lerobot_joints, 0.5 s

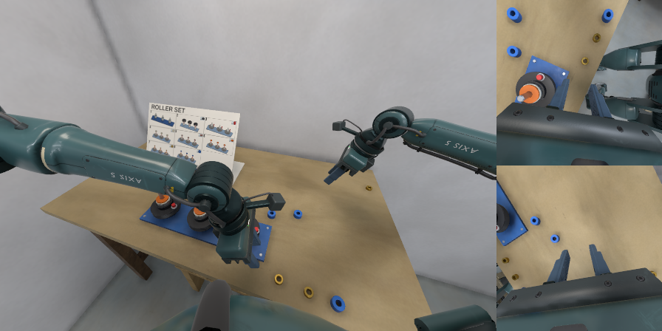R joints 89 76 -86 108 -84 73 -13, 457 -331 146, 24 25 -94, 71 -71 -1, 38. L joints 105 16 -106 122 -82 53 -4, 283 -54 113, -9 -33 -94, -96 27 0, 38. Torso joints 330. Base. Camera 115 -14 491, 78 -12 -61, -16 -99 0
{"right_j1.pos": 89.4, "right_j2.pos": 76.3, "right_j3.pos": -86.3, "right_j4.pos": 108.4, "right_j5.pos": -84.1, "right_j6.pos": 73.2, "right_j7.pos": -13.4, "right_grip.pos": 34, "left_j1.pos": 104.6, "left_j2.pos": 16.4, "left_j3.pos": -106.1, "left_j4.pos": 121.7, "left_j5.pos": -82.4, "left_j6.pos": 53.0, "left_j7.pos": -4.1, "left_grip.pos": 34, "t1.pos": 330.2, "forward.pos": 0.0, "left.pos": 0.0, "turn_left.pos": 0.0}

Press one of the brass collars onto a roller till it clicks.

{"right_j1.pos": 89.7, "right_j2.pos": 76.3, "right_j3.pos": -86.1, "right_j4.pos": 108.4, "right_j5.pos": -83.8, "right_j6.pos": 73.6, "right_j7.pos": -13.3, "right_grip.pos": 34, "left_j1.pos": 98.7, "left_j2.pos": 2.1, "left_j3.pos": -111.7, "left_j4.pos": 115.3, "left_j5.pos": -93.2, "left_j6.pos": 46.8, "left_j7.pos": 6.0, "left_grip.pos": 34, "t1.pos": 327.4, "forward.pos": 0.0, "left.pos": 0.1, "turn_left.pos": 0.0}
